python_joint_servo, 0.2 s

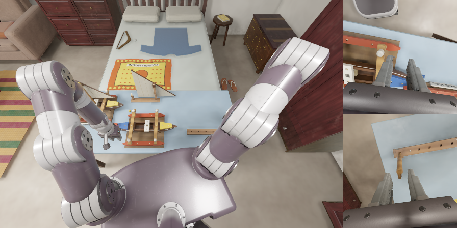R joints 59 19 32 100 0 30 -42, 244 -498 253, 0 0 -100, 30 95 0, 33. L joints 0 48 2 129 -2 0 -15, 359 190 159, 0 0 -100, 30 95 0, 30. Torso joints 828. Base. Head -18 60. Camera 5 -22 907, 48 -15 -87, -31 -95 0
right.servo_j([1.037, 0.330, 0.553, 1.743, 0.003, 0.517, -0.734])
right.gripper.move(0.033)
left.servo_j([0.006, 0.833, 0.043, 2.259, -0.041, 0.004, -0.270])
left.gripper.move(0.030)
torso.move(0.828)
base.move(0.000, 0.000, 0.000)
head.move(-0.315, 1.046)

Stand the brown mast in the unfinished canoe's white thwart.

right.servo_j([1.040, 0.385, 0.584, 1.722, 0.007, 0.450, -0.743])
left.servo_j([0.006, 0.835, 0.041, 2.260, -0.039, 0.004, -0.273])
